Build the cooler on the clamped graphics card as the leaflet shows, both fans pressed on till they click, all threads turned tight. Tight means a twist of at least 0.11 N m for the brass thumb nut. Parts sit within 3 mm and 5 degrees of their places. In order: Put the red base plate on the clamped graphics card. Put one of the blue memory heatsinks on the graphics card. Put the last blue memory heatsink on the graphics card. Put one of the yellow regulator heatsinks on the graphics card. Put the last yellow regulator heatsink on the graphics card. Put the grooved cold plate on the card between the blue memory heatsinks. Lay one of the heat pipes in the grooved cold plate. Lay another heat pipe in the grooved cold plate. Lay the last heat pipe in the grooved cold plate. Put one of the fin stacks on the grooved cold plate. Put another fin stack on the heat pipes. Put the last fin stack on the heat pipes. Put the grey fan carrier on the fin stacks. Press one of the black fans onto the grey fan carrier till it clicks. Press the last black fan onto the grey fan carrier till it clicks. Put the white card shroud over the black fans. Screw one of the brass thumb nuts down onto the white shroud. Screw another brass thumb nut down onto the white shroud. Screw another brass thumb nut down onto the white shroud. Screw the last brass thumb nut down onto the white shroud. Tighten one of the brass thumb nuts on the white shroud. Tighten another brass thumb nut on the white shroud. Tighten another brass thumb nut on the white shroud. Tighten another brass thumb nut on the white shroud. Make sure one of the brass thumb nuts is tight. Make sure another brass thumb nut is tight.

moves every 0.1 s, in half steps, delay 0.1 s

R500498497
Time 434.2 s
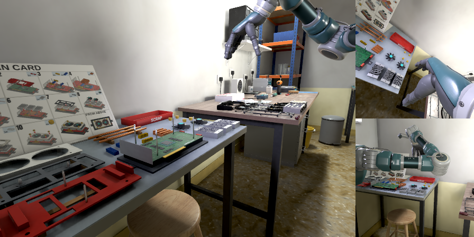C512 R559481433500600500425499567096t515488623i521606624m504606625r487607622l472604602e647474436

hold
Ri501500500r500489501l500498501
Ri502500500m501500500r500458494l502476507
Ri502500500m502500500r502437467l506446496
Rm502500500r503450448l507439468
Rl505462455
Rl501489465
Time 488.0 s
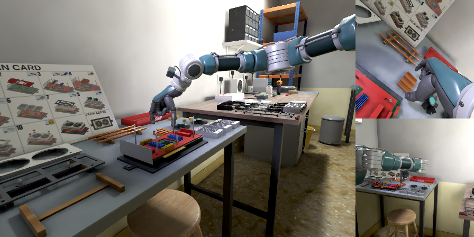C512 R486541423496600493412499547049t515503624i515590626m506544575r490540566l478539559e592488430

hold
hold
hold
R500512494502500499500
R500524494
R500532494e493510495
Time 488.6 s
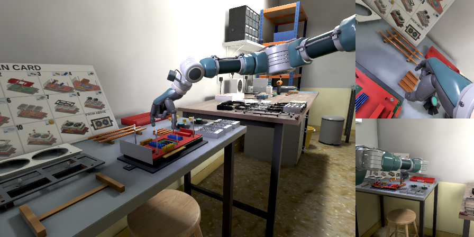C512 R486544422496600494412499547049t515503624i515590626m506544575r490540566l478539559e591489429

R500526497
R500514497
hold
hold
hold
Rt500498500i501502500m500500504
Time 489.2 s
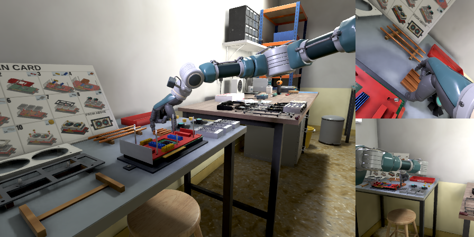C512 R486547422496600494412500547049t515503624i515590626m506544575r490540566l478539559e591490429

Rt500494500i504508500m499505522
Rt500488500i506512500m499523542
Rt500485499i507511499m501554543
Ri502507498m503552526
Ri503503499m501543510
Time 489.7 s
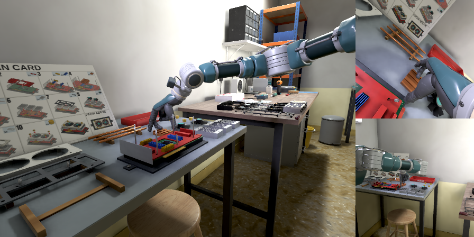C512 R486545422495600494412498547084t513492624i522604625m506577622r490540566l478539559e591489429

Rt502495498m501537502
Rm500529498
Rt503496499m499522497
R502504496t502509502i500494502m499501501
R502490496t501516502
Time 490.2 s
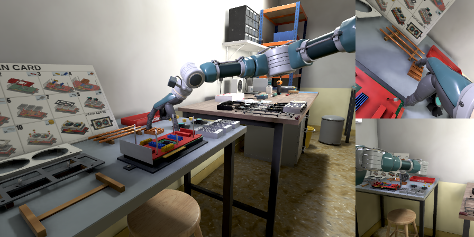C512 R486546423494600495412497547096t514489623i524608623m507612624r490540566l478539559e591490429

R502482496499494496500t501516501m499494501
R502484496500482497500t500511500m500495501
R503486497502472499500t501500500i500497501m500495501
R502490499500466500500t500505500i500492500m500491500r500500499l501500499
R500490497500462500500t500504500i500499500m500498500r500500501l501500500
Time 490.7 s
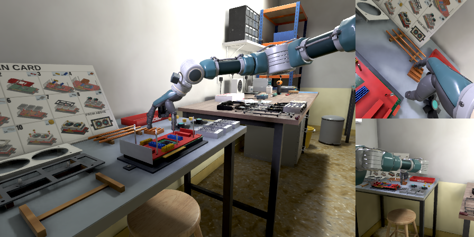C512 R486543422497600494405499532080t515505625i524598626m506603625r490540566l478539559e592488430

R500492497503462500500i500496499m500495500
R500492497503462500500i500492499m500492500r500500501
R500492497503462500500i500490500m500488500
R500492497501462502500i500496500m500488500e493498498
R500494497501462502500i500495500m500495500e492500497
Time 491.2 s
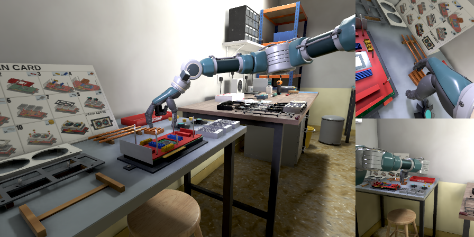C512 R486541422498600495400498499065t515509625i524588626m506590625r490540566l479539559e593487430

R500492497503462500500m500495500
R499494496503462500500t500503500i500499500m500499500r500500499
R499492496503460500500t500508500i500499500m500496500r500500497l500500498
R502496496503460500500t500500499m500499500r500500499l500500501
R502498496503462500500t500497500m500499500r500500501l500500501
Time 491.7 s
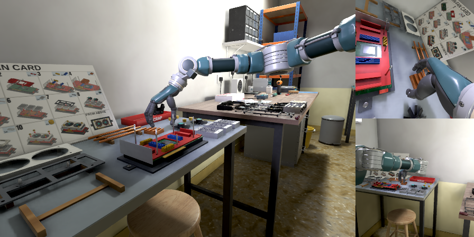C512 R486539422499600497406498467056t515514624i524585625m506585625r490540565l479539558e589488428

R500502494503462500500
R500504497503462500500
R500506497503462500500
R502506499503466500500
R502504496502470499500
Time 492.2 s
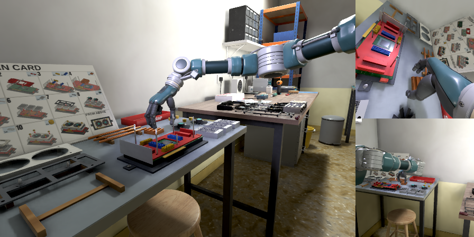C512 R486541422500600499421499439060t515509625i524584625m506585625r490540566l479539560e583490424

R502502496502476499500
R500500497500482500500
R500500497501488502500
hold
hold
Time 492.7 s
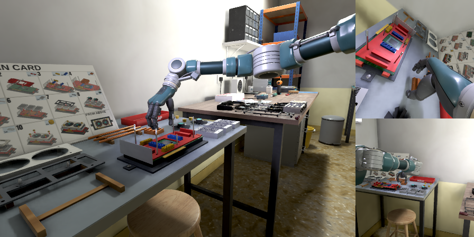C512 R486541422499600500431499428060t515509625i524584625m506585625r490540566l479539560e579490422

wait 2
R502488499
R502478499
R500472497e493482504
R500476497
hold
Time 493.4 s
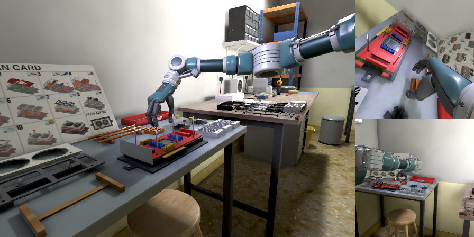C512 R486538422500600500431500428060t515509625i524584625m506585625r490540566l479539560e579487423

R502494499
hold
hold
B502501505
B507504518
B515509538
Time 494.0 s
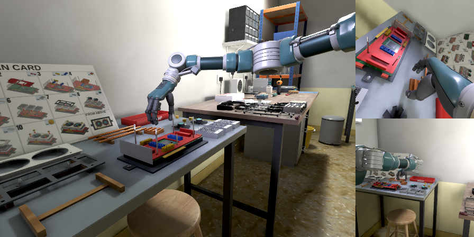C512 R485536422499600500431499428060t515509625i524584625m506585625r490540566l479539560e577487423

B521513555
B525516565
B524516564
B521514554
B514509537
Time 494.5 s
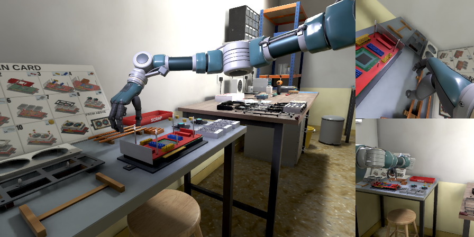C512 R453537397500600500446500416060t515509625i524584625m506585625r490540566l479539560e542487416

R507496499500500500500 B506504516
hold
hold
hold
hold
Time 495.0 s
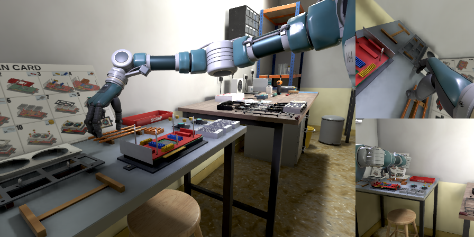C512 R448536391500600500450500413060t515509625i524584625m506585625r490540566l479539560e538487414

hold
hold
R502498499
hold
hold
hold
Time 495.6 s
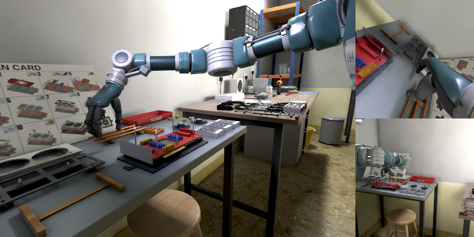C512 R447536390500600500450500413060t515509625i524584625m506585625r490540566l479539560e538487414

R512500511
R524500527
R541502549
R553502563500498500500
R564504579
R569504585500498500500e559500546
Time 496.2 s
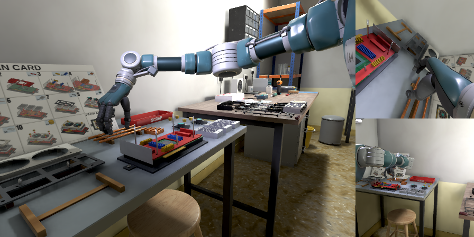C512 R455537401500600500451500413060t515509625i524584625m506585625r490540566l479539560e547489422

R572504588
R571504587501498502500
R564508579
R555512569
R538516546
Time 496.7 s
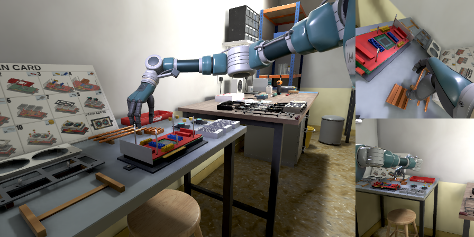C512 R472539423499600500452499412060t515509625i524584625m506585625r490540566l479539560e562489432

R524516527
R511512509
hold
hold
hold
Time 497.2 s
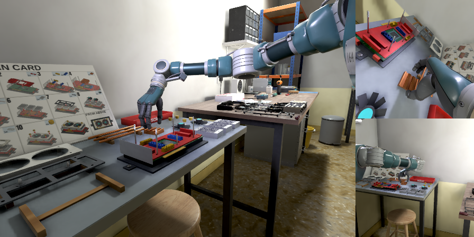C512 R476542429499600500452500412060t515509625i524584625m506585625r490540566l479539560e564490432

hold
hold
R502498496
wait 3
R502510499
R502522499
R502528499
R500522497e493504495
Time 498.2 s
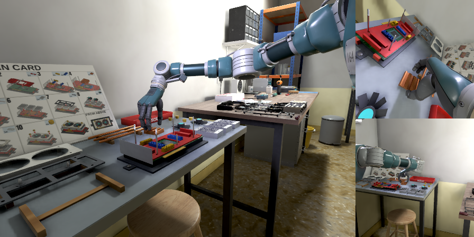C512 R476544429499600500452500412060t515509625i524584625m506585625r490540566l479539560e564492432

R500512497
hold
hold
Rt500502500i500497500m500497500
Rt500508500i500492500m500492500
Rt500511500i500488500m500488500
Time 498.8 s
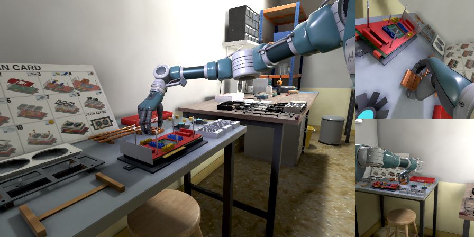C512 R476547429499600500452500412057t515510625i524583625m506583625r490540566l479539560e563492432

Rt500507500i500493500m500493500
Ri500499499m500500499r500500499l500500499
Rt501511498i499497499m500497498r500500497l500500497
Rt501518497i499493499m500493498
Rr500500497l501500497
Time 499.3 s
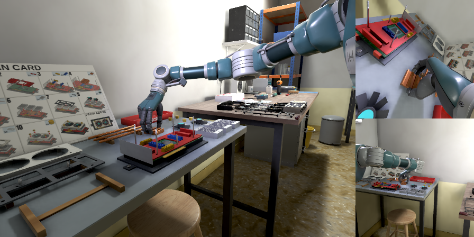C512 R476547429499600500452500412045t515517624i524577625m506577625r490540564l479539557e563492432

R502496496t501518497i499489499m500490498r500500497l501501498
R505484496i499488498r500500497l501501498
R505468496t502518496m500490497r500500497l500500498
R505440493500502500500t502519496i499490498m500491498r500500497l500500498
R505420488500504500500
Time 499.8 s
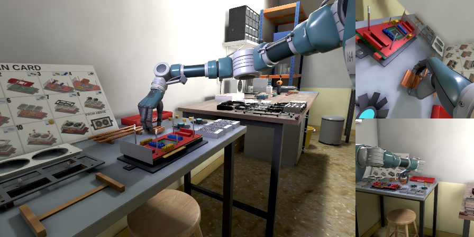C512 R477542428499600500452500413043t515517624i523575625m506575625r490540559l479540554e565490433

R511406470500506500500r500501498l500501498
R518412447500506500500e527468519
R523428424500506500500e531474518
R527448410500506500500r499501499l500501499e532482515
R529466400499506498500
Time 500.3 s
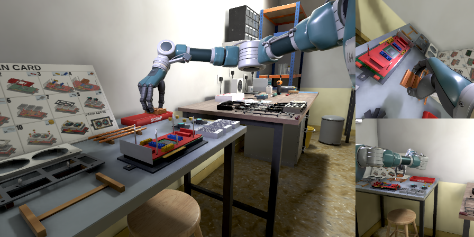C512 R481523415499600501447500415043t515518624i523575625m507575625r490541557l478541552e572483437

R531474399499506498500
R533482394499506498500r500501499
R534492396500508500500
R530518404498508501500
R525546419498506501500e507516499
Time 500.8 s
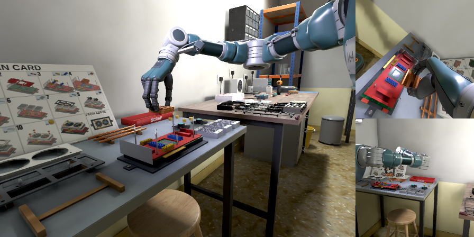C512 R489521390500600500442500419043t515518624i523575625m507575625r490542556l478542551e576483439

R518566444500506500500
R509568471
R505556488500504500500
R502538496
R502516499
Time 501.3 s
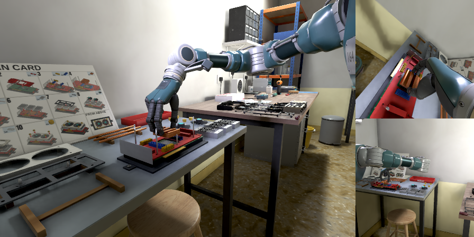C512 R492536382500600500439500421043t515518624i523575625m507575625r490542556l478542551e578489438

R502504499
hold
hold
R500498497503500500500
R499502496507498499500
R499506496
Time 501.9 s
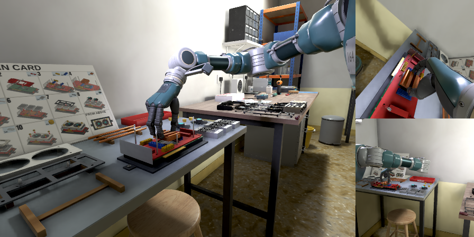C512 R492537383500600501439501421043t515518624i523575625m507575625r490542556l478542551e577489438

R499508496504498499500
R502506499
R502502499
hold
hold
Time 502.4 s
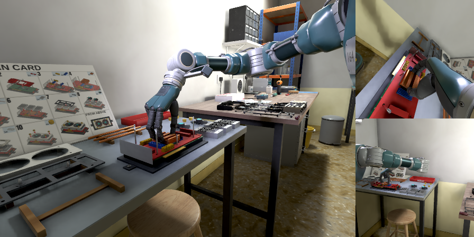C512 R491539383500600504440503420043t515518624i523575625m507575625r490542556l478542551e576489437

hold
R500498497t501509499i500495500m499495499
Rt500499500i500499500m500499500
Ri500501500m500501500
Rt500499500i500502500m500502500
Rt500497500i500504500m500504500r500499501l500499501
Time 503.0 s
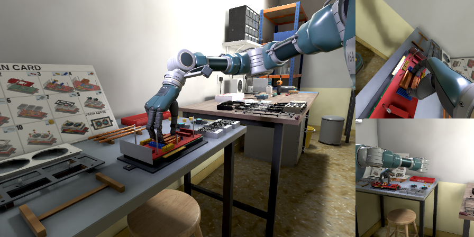C512 R491539382500600504440503420045t515516624i524576626m506576625r490542556l478542551e576489437

Rt500496500i500504500m500505500r500497503l500500503
Rt500497500r500499506l500499504
Rr500499505
R502494499i500501500l501497504
R502484499r500500502l501498503
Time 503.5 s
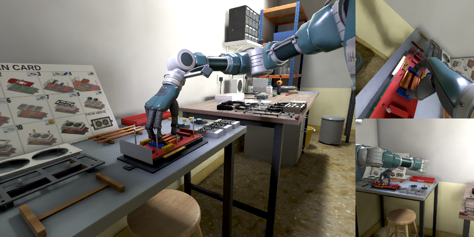C512 R491539383500600504440503420053t515513624i524580626m506581625r490540562l478540556e576489437

R502474499r500500502l501499503
R502474496r500500502
R502480496r500500502
R500490497r500500502l500500501
hold
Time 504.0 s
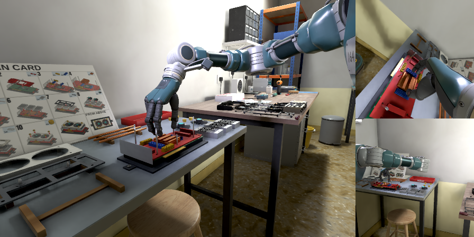C512 R491534382500600504440503420053t515512624i524581626m506581625r490540565l479539559e576487438

hold
hold
R509512492496502501500
R518522490493504501500
R516526491493504501500
R506520495
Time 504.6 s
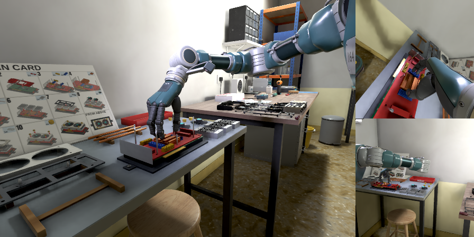C512 R494537381500600500439500421053t515512624i524581626m506581625r490540566l479539560e579490438

R500514497
R500508497
R499502496
R498500494
R496498493
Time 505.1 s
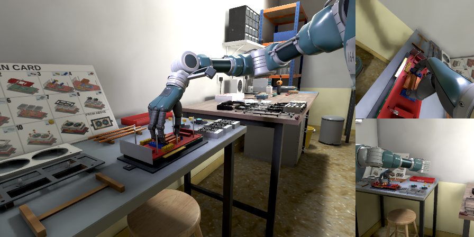C512 R493539381500600499438499421054t515512624i524581626m506581625r490540566l479539560e579491438

R496498493t500501500
hold
R499500496
Rt500502500
hold
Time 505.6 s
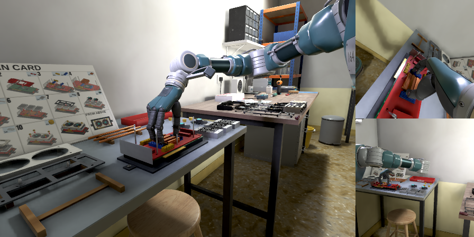C512 R493539380500600499438499421054t515512624i524581626m506581625r490540566l479539560e578491438

hold
R500488497t500502500e500490503
R500478497
R500472497
R502476499
Rt500499500
R500494497
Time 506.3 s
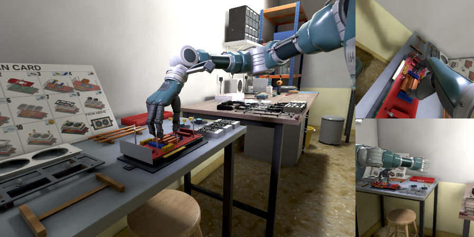C512 R493535380500600500438499421052t515513625i524581626m506581625r490540566l479539560e578488438

hold
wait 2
R494498502501506502500t500506500i500494500m500494500
R485498510501514502500t500511500i500489500m500489500
R472498519500522500500t500512500i500488500m500488500
R464498526500530500500t500511500i500487500m500488500
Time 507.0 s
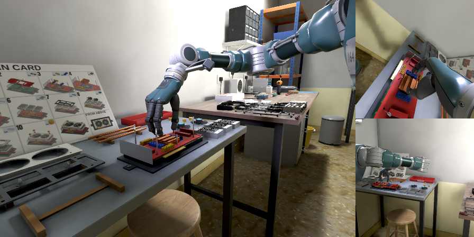C512 R491534382499600500434499425038t515520625i524573626m506573626r490540566l479539560e577488438

R455498531500536500500t500509500i500494500m500495500
R452498534501538502500t500504500i500495500m500494500
R449498536501540502500i500499500m500499500
R449496536501540502500t500504499i500496499m500496499r500500499e480492496
R451496535500540500500t500502500i500499500m500499500r500501500
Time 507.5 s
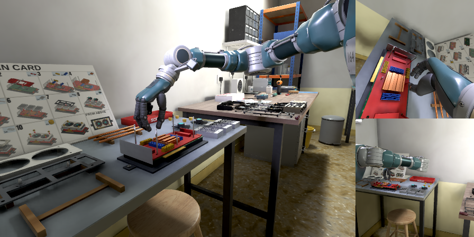C512 R479534391499600500414499449019t515529625i524563626m506564626r490540566l479539560e573487437

R451498535500540500500t500505499i500497499m500497499
R451498535500540500500t499500500i500501500m500500501
R451498535501540502500m500501500
R449496536503540500500m500501500
R451498535503540500500t500499500
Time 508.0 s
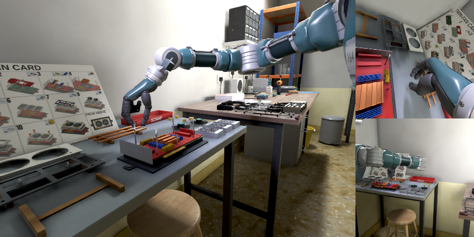C512 R466533400499600499402499481015t515532624i524562625m506562625r490541566l479539560e566487434

R451496535501540502500
R452498537501540502500
R451496538500540500500e459490480
R451498535500540500500
R451500535501540502500
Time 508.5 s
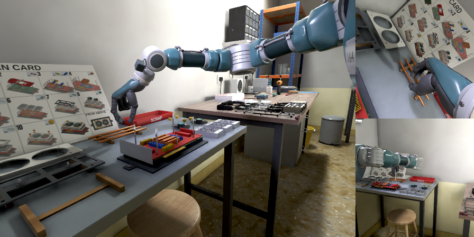C512 R453533410499600499401499516016t515531624i524562625m506562625r490541566l479539560e556485430

R451504535501540502500
R451506535503540500500
R454512532503540500500
R461522526501536502500
R472530519501532502500
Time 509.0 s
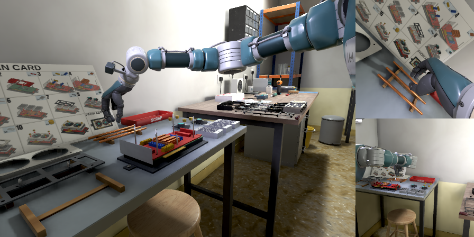C512 R441535419499600500413499549016t515531624i524562625m506562625r490541566l479539560e545486421

R485528510500524500500
R494520502500516500500r500499500
R500508500
hold
hold
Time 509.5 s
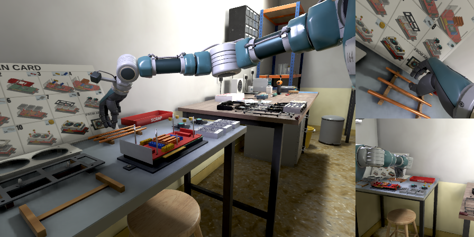C512 R438540421499600499421499561016t515531624i524562625m506562625r490540566l479539560e541488417

hold
R500512497
R500522497502500499500
R500528497
R500522497
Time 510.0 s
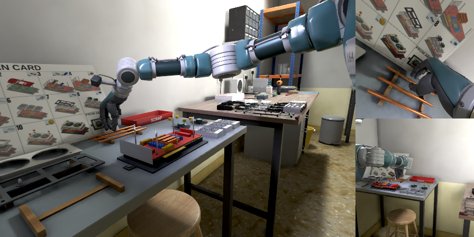C512 R438544421499600500421500561016t515531624i524562625m506562625r490540566l479539560e541490416

R502514499
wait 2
R502498496
hold
Rt500504500i500496500m500495500
hold
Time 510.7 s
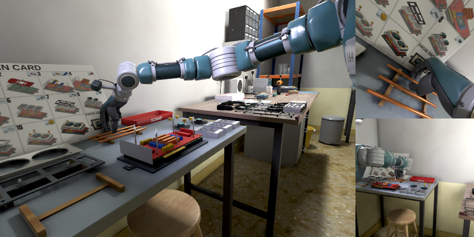C512 R438546421499600500421499561014t515532624i524562625m506561625r490540566l479539560e541491416

Rt500504500i500495500m500495500
Rt500504500i500495500m500495500
Ri500495500m500495500
Rt500499500i500495500m500500499
Rt500503499i499499499m500498499
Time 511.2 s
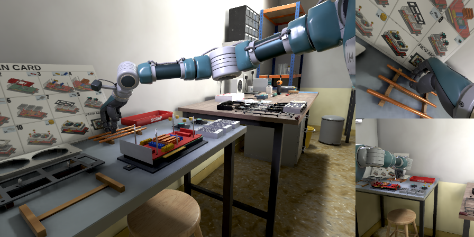C512 R438546421499600500421499561005t515535625i524555626m507556626r490540566l479539560e541491416

Rt501509497i499498498m500497498r500501498l500500498
Rt501513496i499497498m499495498r500500497l501500497
Rt501511497r500500497
R502490496i499495499r500500497l501501497
R503476495m500495498r500500497
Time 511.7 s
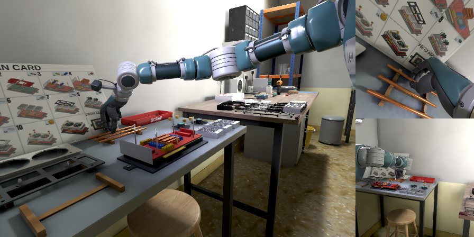C512 R438546421499600500421499561004t515537624i524556625m506556625r490540563l479539556e541491416

R517462486i499495498r500500497l500500498e512480516
R537454470r500500497l500500498
R558452454
R572456442500502500500r500501497l500501498
R579458436
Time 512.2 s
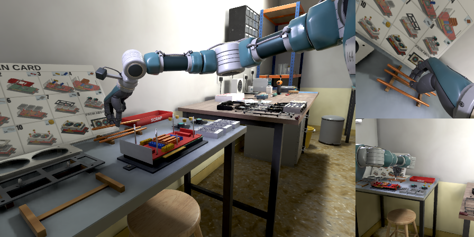C512 R448535413499600500421499562004t515537624i524555625m506556625r491540558l479540553e548487424

R582460433e538486531
R582460433r499501499l500501499
R582460433
R584462432
R584462432i499496499m500494497r500501499e519490513
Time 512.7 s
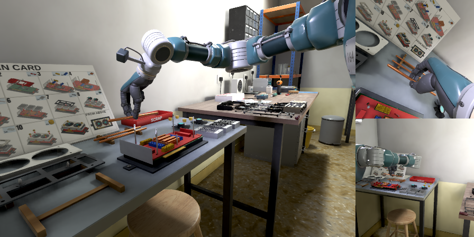C512 R469526397498600500422498562004t515537624i524555625m506556625r490542557l478541552e557484430

R584464432500500497500e514488509
R582466433e509488508
R580484433e503496503
R577514436
R562546449
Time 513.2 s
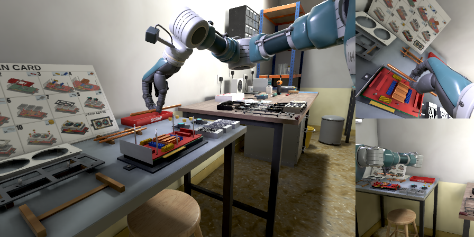C512 R489521382499600501422499562004t515537624i524556625m507555625r490542556l478541551e559483432

R536566468
R517566486
R505550493
R503528497500502500500
R500512497
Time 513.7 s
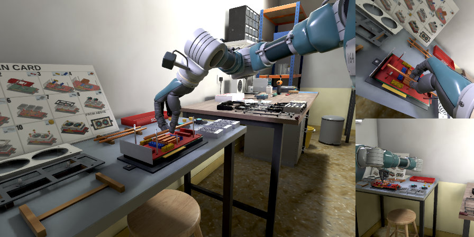C512 R494534378500600500422499562004t515537624i524556625m507555625r490542556l478541551e560491431

hold
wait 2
R500500497500498500500
R500504497500496500500
R500510497500496500500
R502512499
